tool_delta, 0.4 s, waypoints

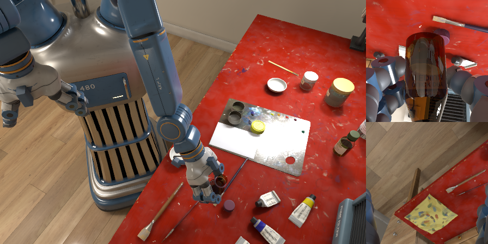R -276 420 344, 0 100 0, 96 0 29, 115, tips 0 -72 116, 15 70 117, -15 70 117. L 84 665 289, 47 80 -38, 44 16 88, 33, tips 0 28 115, 15 -29 118, -15 -27 117. Camera 775, 0 80 60, 100 0 0

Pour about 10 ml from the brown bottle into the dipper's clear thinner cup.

R501501499500500500500 L510583463512527486485t500478488i499520491m500517492
